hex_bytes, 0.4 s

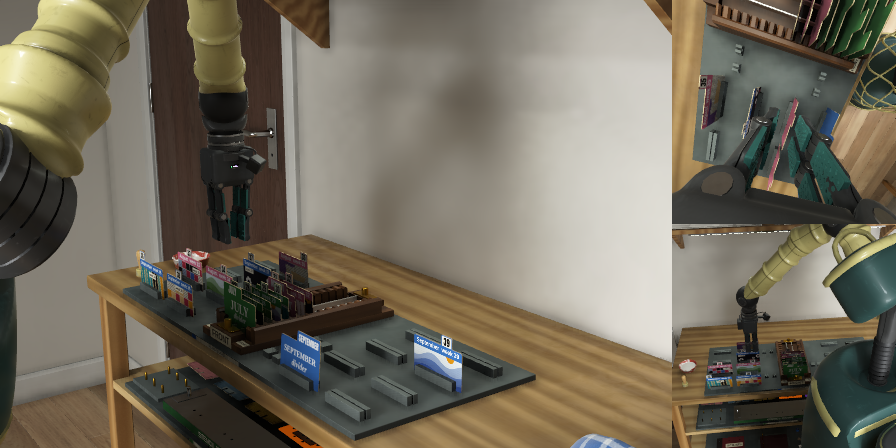R -194 397 1603, 1 100 0, -82 0 -57, 24. Camera 541, 0 24 97, 100 2 0

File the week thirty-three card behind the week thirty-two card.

3A389F8C57F07F9804C91
